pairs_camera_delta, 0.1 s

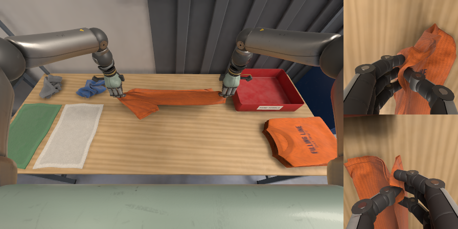R 291 -118 776, 0 54 84, 0 84 -54, 1, tips 0 -7 145, 23 -1 144, 0 11 147, -23 -1 144. L -286 -114 775, 0 54 84, 0 -84 54, 2, tips 0 13 145, 23 -3 146, 0 -6 148, -23 0 147. Base. Head 0 57. Camera 1580, 0 -54 -84

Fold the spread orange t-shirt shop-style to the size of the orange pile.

R: position x=+0 y=-1 z=-5 rotation rx=+0.0 ry=+0.1 rz=+0.0 grip=-1 thumb thumb_x=+0 thumb_y=+15 thumb_z=-7 index index_x=+0 index_y=-1 index_z=+0 middle middle_x=+0 middle_y=-12 middle_z=-4 ring ring_x=+0 ring_y=-2 ring_z=-1 | L: position x=+0 y=-2 z=-5 rotation rx=-0.3 ry=+0.0 rz=+0.0 grip=-2 thumb thumb_x=+0 thumb_y=-16 thumb_z=-8 index index_x=+0 index_y=+6 index_z=-2 middle middle_x=+0 middle_y=+10 middle_z=-4 ring ring_x=+0 ring_y=+7 ring_z=-3 | base forward=+0 left=+0 turn_left=+0.0
